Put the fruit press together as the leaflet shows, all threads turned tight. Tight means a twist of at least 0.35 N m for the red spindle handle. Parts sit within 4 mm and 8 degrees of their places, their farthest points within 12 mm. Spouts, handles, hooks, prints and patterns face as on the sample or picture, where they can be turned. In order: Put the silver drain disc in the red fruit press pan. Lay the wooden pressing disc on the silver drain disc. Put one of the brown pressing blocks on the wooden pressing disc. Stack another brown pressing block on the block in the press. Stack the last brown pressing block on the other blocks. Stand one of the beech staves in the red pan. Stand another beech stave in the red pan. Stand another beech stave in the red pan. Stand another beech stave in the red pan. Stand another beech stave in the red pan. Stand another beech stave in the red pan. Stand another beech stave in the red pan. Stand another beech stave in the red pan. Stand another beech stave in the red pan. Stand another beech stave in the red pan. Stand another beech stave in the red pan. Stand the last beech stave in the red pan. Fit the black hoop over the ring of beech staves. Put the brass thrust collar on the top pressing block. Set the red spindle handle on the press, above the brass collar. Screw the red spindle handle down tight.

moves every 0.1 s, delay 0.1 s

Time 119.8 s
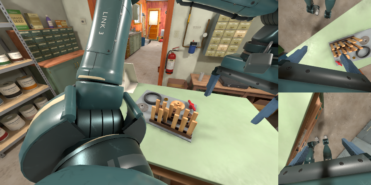C536 R597582232500600500547500412110e595507159 L563552303501600500454501589110e492482326 E563535

L504505502495494498500e499511515
L505506504493491497500e498514518
L506507505492489496500e496518522
L506508506490487496500e494522525
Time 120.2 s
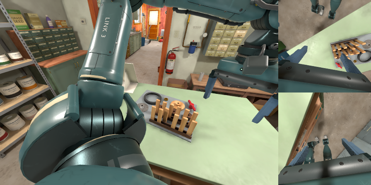C536 R597582232500600500547500412110e595507159 L564554304505600493446509584110e491486332 E563535

L507510508489484495500e492526526
L507511510488481495500e489530527
L507511513486478496500e486534528
L506512517484475496500e483538527
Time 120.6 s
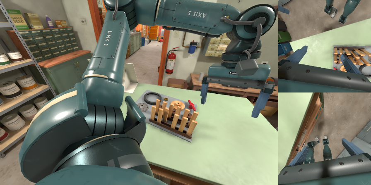C536 R597582232500600500547500412110e595507159 L567558308515596478429526565110e488498344 E563535

L505514521483473496500e478541524
L503515525482471497500e474543521
L500515530482469498500e471544517
L497517534482467499500e467543512
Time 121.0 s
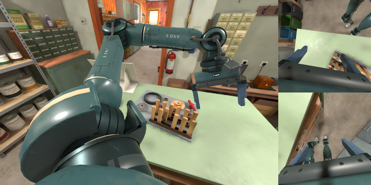C536 R597582232500600500547500412110e595507159 L569564317533587464412542522110e478516354 E563535

L493519539482465500500e463543507
L488520543482464501500e458539501
L482521545482464501500e457534495
L476522547483463501500
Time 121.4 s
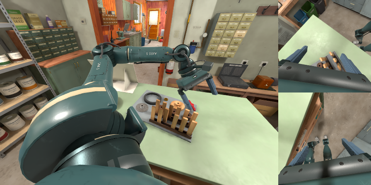C536 R597583232500600500547500412110e595507159 L566572335553576463416540463110e462535358 E563535

L470521548484463501500
L465521548485464502500e456522482
L460520546487465502500e458514478
L456518543489466502500e460508475
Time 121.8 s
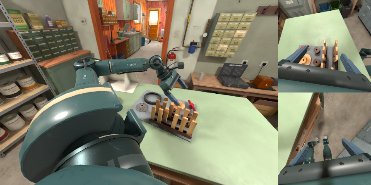C536 R598582232500600500547500412110e595507159 L553581356569570479452522415110e442547351 E563535

L453515540491468501500e463505473
L453512536492471501500e468499474
L454509531493474501500
L457506526495477501500
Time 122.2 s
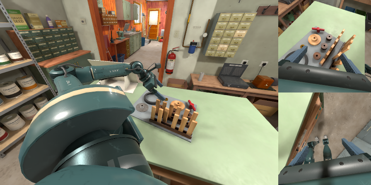C536 R597582232500600500547500412110e595507159 L532588374572569504498507400110e425549339 E563535

L461504522497480501500
L465503518498483501500
L471501514498486500500e487491484
L478500510499489500500e491491488
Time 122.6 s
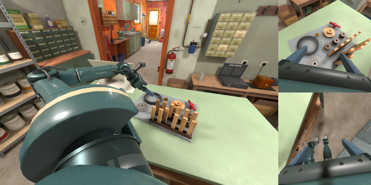C536 R597582232500600500547500412110e595507159 L515590385567571522530501404110e416547329 E563535

L486500506500493501500
L493500503
hold
hold
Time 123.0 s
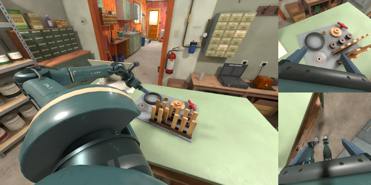C536 R597582232500600500547500412110e595507159 L508590388564571528540500408110e413545325 E563535

L500511500500500500460
L500525500500500500460
L500541499499500499460
Re500499500 L500551499499500499460e506506509
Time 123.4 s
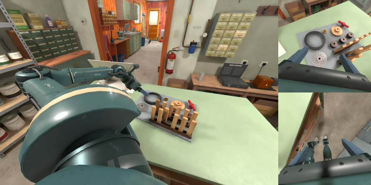C536 R597582232500600500547500412110e595507159 L508595388564571528540500408099e414545326 E563535

L500545500500500500460e507507509
L500530500501500500466
L499515499
hold
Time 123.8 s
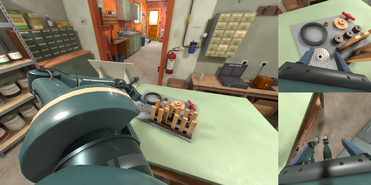C536 R597583232500600500547500412110e595507159 L508614388565571528540500408063e417547329 E563535

hold
hold
hold
L500502500499500500489
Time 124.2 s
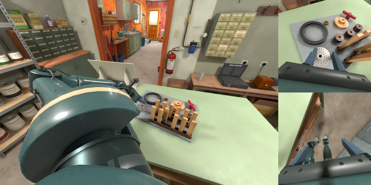C536 R597583232500600500547500412110e595507159 L507615387565571528540500408047e417547330 E563535

L500505501
L500509502
L500513503
L500515503
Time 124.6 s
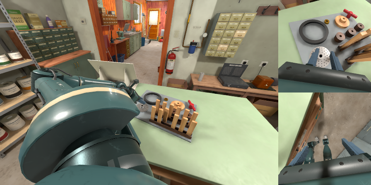C536 R597583232500600500547500412110e595507160 L507618388565571528540499409036e417548331 E563535

L500515503
L499516502
L500516502
L500514502
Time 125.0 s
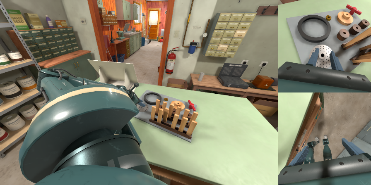C536 R597583232500600500547500412110e595507160 L507626389565571528540499408036e420549333 E563535

L500513500
L500509500
L500506500
hold
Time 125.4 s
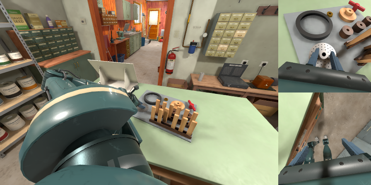C536 R597583232500600500547500412110e595507159 L507630390565571528540499409036e422551335 E563535

hold
L500500500501501500477
hold
L499500500500500500500
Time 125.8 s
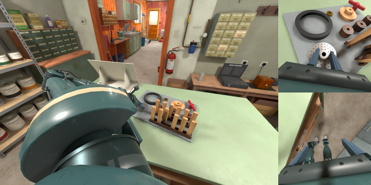C536 R597583232500600500547500412110e595507160 L507631390565571528540500408029e422551335 E563535

hold
hold
hold
L500494500
L499486501500499500500e495497495
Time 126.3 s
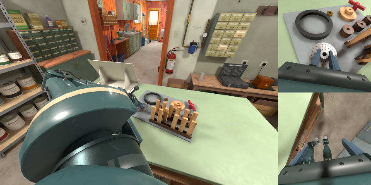C536 R597583232500600500547500412110e595507159 L507631389565571528540500408026e422551335 E563535

L495477503500495500500e492491492
L488470506500489500500e490483490
L481470510500483500500e487483486
L476473513500479500500e485496481
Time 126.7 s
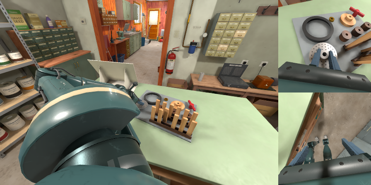C536 R597583232500600500547500412110e595507159 L504621391562571533548500412026e418546332 E563535

Re500502499 L471473516500475500500e483509476
L463470520500467500500e484514475
L455466523500461500500
L451465524501459500500
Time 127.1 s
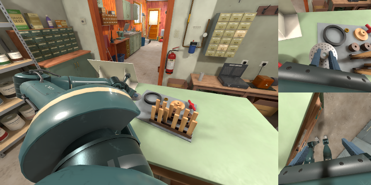C536 R597582232500600500547500412110e595507159 L491608398544571554578500437026e411548322 E563535

L449465523501458500500
L449464521500457500500
L450464519500458500500e508500514
L452466518500460501500e512499520
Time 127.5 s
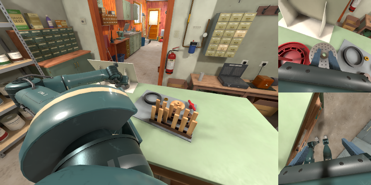C536 R597582232500600500547500412110e595507159 L469592408503571570600499496026e410550319 E563535

L454469516500461501500e514498522
L463477512500468500500
L474486509500477500500
L486495505499488501500
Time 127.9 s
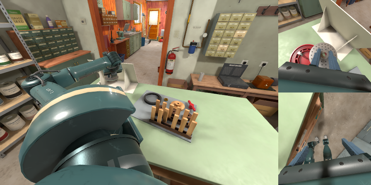C536 R597583232500600500547500412110e596507159 L449580414466571561587499550026e415551327 E563535

L495500502500496501500
L500502500500499500500
L501501500
hold
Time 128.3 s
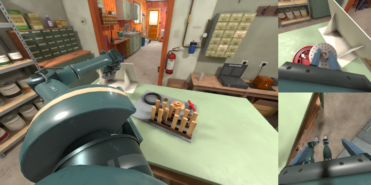C536 R597583232500600500547500412110e596507160 L445579415458571556580500560026e417550330 E563535

hold
hold
L495501495
L490502490
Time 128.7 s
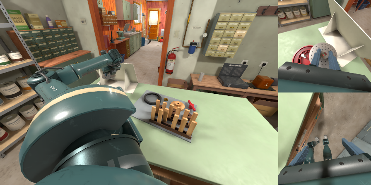C536 R597583232500600500547500412110e596507159 L445579415459572556580500560026e417550330 E563535

L484502484
L480503480
L478504478e484506473
L479505480e487507475
